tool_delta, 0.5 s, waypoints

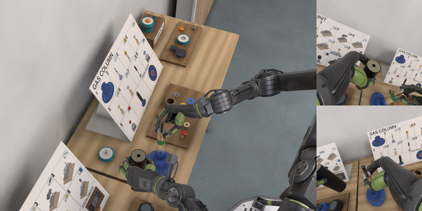R 63 1226 861, -53 65 -55, -72 0 70, 21, tips 16 27 124, 24 63 126, 7 64 125, -10 43 56, -22 42 51. L -16 1190 721, -8 53 84, 100 1 9, 40, tips 15 -18 124, 23 -71 125, 6 -75 125, -10 -43 56, -22 -42 51. Base. Camera 1427, 3 78 62, 100 -4 0

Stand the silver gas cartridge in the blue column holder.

R486498513500500500485t502526491i498488496m499487495r500499500l501500500 L501500499500500500485t504472492i499513497m500515496r500500500l500500500 B500500500
